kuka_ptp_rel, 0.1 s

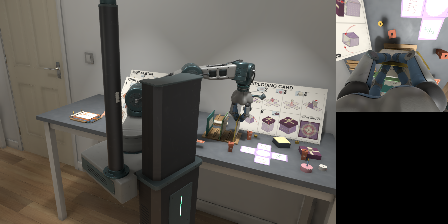R joints 47 89 57 36 -52 78 -150, -128 -555 118, 6 -16 -99, 42 90 -12, 12, tips 0 -16 157, 15 0 158, 0 15 157, -15 0 158. Torso joints 582. Base. Camera -678 553 557, 66 -68 -33, -71 -70 3

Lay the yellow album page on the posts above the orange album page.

PTP_REL {A1 4.50, A2 -4.18, A3 -3.87, A4 4.50, A5 -1.71, A6 -0.57, A7 1.38}
GRIP(0.0)
